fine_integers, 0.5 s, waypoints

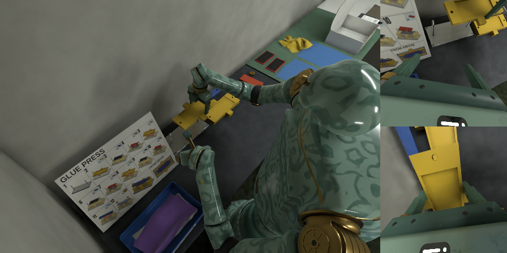R 437 -370 141, 0 -1 -100, -86 51 0, 85. L 414 -88 181, 28 -55 -78, -89 -46 1, 110. Base. Camera 315 383 992, 13 -59 -80, -98 -21 0
43670,-36965,14056,15543,-27276,94,8537,41436,-8762,18143,22918,-13824,7886,10999,0,0,0

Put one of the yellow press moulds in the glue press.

47284,-31549,12716,15482,-27390,-35,6617,41414,-8758,18156,22912,-13831,7893,10999,1,-1,0
